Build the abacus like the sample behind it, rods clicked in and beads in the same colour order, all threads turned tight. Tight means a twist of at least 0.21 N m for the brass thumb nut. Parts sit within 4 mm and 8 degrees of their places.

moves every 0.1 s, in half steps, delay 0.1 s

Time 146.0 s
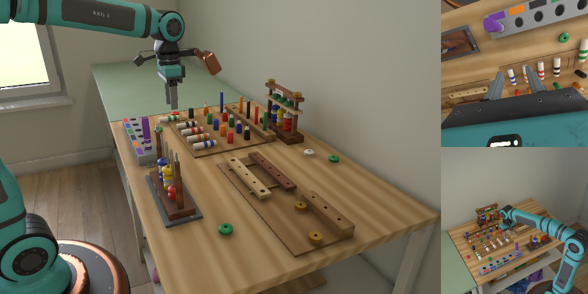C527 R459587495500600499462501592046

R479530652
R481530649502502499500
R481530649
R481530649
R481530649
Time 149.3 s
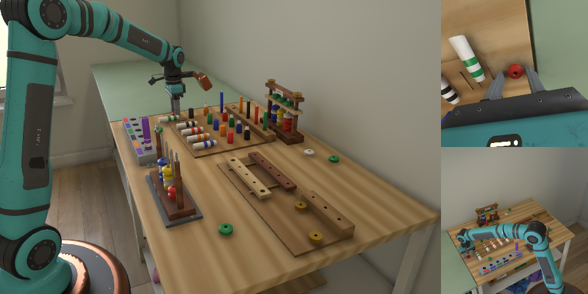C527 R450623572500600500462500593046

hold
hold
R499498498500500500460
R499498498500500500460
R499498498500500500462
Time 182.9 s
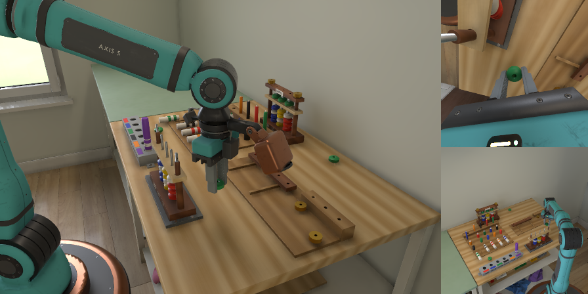C527 R494600405500600499550501587029

R424408584503422501500
R412412576501420502500
R404418566501420502500
R404436551503426501500
R413458537503436501500
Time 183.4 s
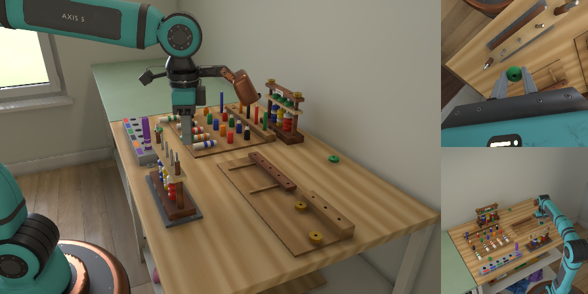C527 R476580422500600499490501599029

R434494523503452501500
R456522513500468500500
R477532506500484500500
R490526501
R496514499
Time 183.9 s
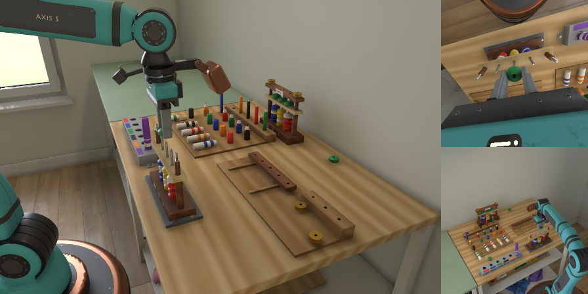C527 R465581427500600500461500592029

hold
R497500499
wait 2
R499502498
R499508498
R499512498
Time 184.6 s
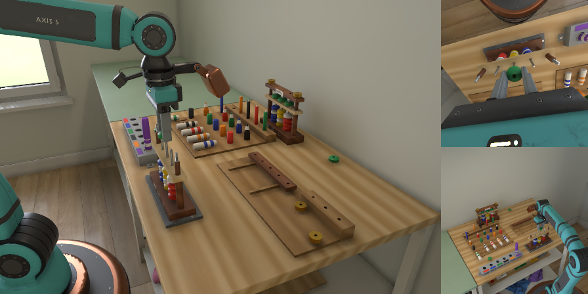C527 R465583427500600500461500592029

R500514500
R500514500
R498516501
R497522499
R497528499
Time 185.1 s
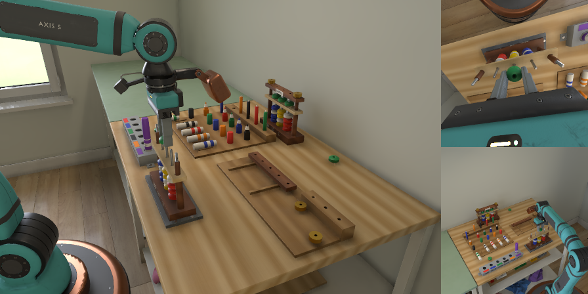C527 R465586427500600500461500592029

R497534499
R497534499
R497528499
R498520501500500500510
R498510501500500500509
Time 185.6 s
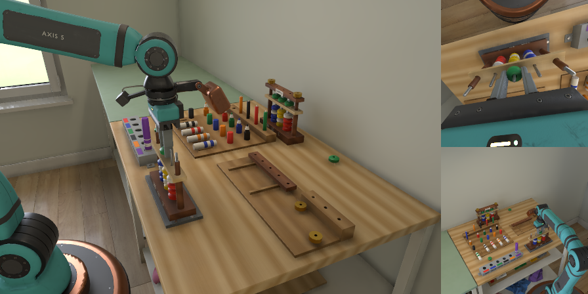C527 R465593427500600500461500592029

hold
hold
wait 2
R499484498
R499468498
R498440501
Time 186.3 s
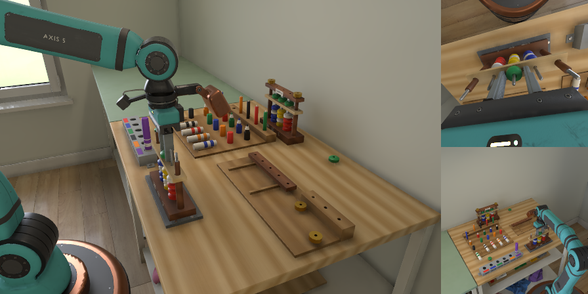C527 R465594427500600500461500592038

R498420507
R499420532
R499436562
R497466594
R496488614500500500508
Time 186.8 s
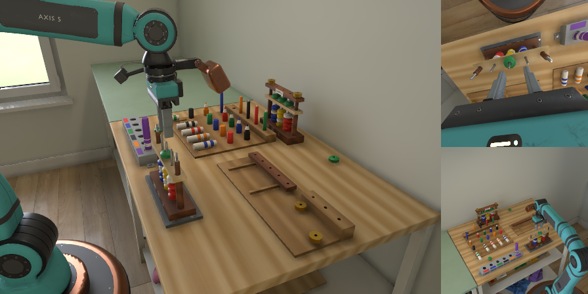C527 R465580432500600500461500592038

R493508623
R489516625502502499500
R485522624
R481526626
R478528624
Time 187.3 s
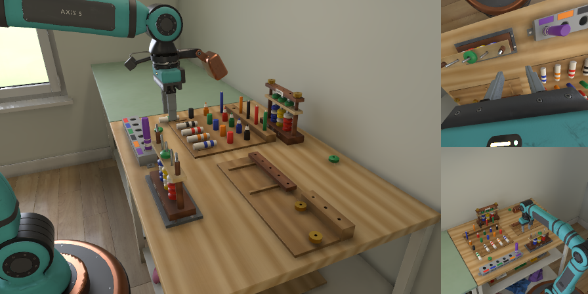C527 R463581458500600499462501592046

R474528624
R471530621
R466530620503502501500
R464532619
R461534618
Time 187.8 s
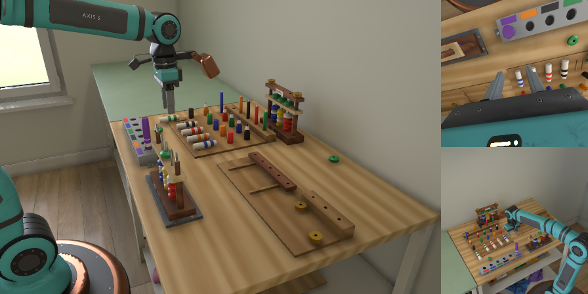C527 R458587486500600499462501592046

R459538617
R455542613
R452546610
R451552607
R452560598
